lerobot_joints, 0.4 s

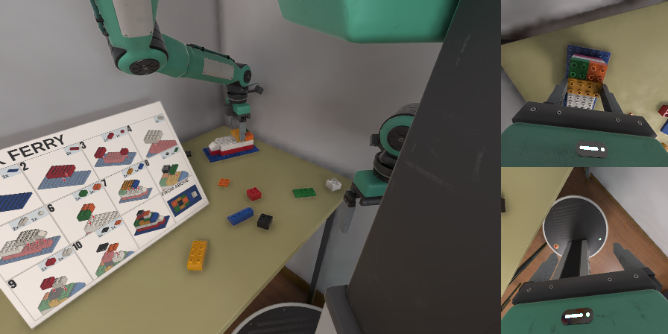R joints -37 16 -40 126 -12 -88 41, 124 -102 108, 0 0 -100, 0 -100 0, 110. L joints 48 16 -74 57 54 -70 -30, 639 128 69, 1 0 -100, -95 -31 -1, 62. Torso joints 857. Base. Camera -204 190 491, 82 -11 -56, -12 -99 1
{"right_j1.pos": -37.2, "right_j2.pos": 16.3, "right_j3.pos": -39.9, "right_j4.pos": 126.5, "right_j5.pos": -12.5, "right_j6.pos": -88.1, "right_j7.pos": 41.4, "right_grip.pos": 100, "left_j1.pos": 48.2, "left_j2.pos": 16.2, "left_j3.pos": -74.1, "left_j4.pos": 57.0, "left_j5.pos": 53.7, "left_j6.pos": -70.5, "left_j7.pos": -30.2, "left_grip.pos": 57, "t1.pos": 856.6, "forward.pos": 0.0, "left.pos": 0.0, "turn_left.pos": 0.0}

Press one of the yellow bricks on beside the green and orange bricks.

{"right_j1.pos": -36.9, "right_j2.pos": 16.2, "right_j3.pos": -39.8, "right_j4.pos": 126.4, "right_j5.pos": -12.3, "right_j6.pos": -88.3, "right_j7.pos": 41.3, "right_grip.pos": 100, "left_j1.pos": 47.5, "left_j2.pos": 15.3, "left_j3.pos": -74.1, "left_j4.pos": 54.5, "left_j5.pos": 53.6, "left_j6.pos": -68.9, "left_j7.pos": -31.4, "left_grip.pos": 43, "t1.pos": 856.4, "forward.pos": -0.1, "left.pos": 0.0, "turn_left.pos": 0.0}
